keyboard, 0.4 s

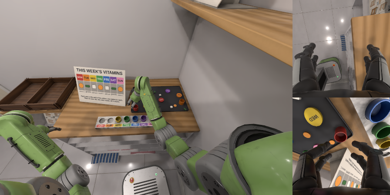R -92 599 463, -28 94 20, -58 0 -82, 54, tips 18 -35 147, 18 35 147, -18 35 147, -18 -35 147. L -560 579 170, -28 96 3, 10 0 100, 126, tips 18 74 147, 18 -74 147, -18 -74 147, -18 74 147. Base. Camera 692, 0 76 65, 100 0 0

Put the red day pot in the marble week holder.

R> a1 f16 w4
